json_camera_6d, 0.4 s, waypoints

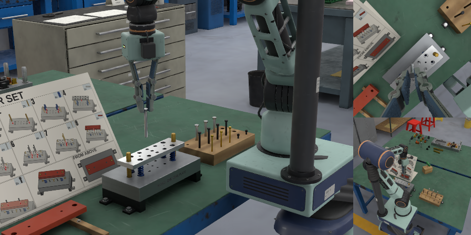R -80 -36 1497, 2 94 33, 93 -13 34, 11. Base. Camera 1484, -1 -95 -32
{"arm": {"position": [-0.080, -0.036, 1.497], "rotation": [-0.361, -0.300, 0.883, 0.932, -0.133, 0.336], "gripper": 0.011}, "base": [0.000, 0.000, 0.000]}

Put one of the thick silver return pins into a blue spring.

{"arm": {"position": [-0.115, -0.020, 1.434], "rotation": [-0.435, -0.281, 0.855, 0.900, -0.156, 0.407], "gripper": 0.000}, "base": [0.000, 0.000, 0.000]}
